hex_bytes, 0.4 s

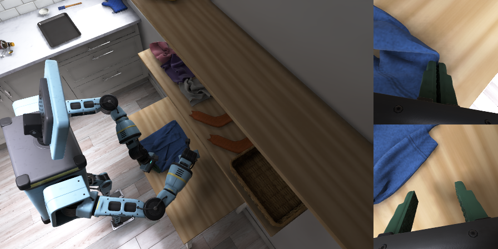R 1 1338 552, 3 93 38, 95 -14 28, 55. L -189 1408 492, 49 84 -23, -43 1 -90, 2. Base. Camera 2236, -1 87 50, 100 1 0

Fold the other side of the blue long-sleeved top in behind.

9348408A0717816B318D2800800800800800800FBB800800800
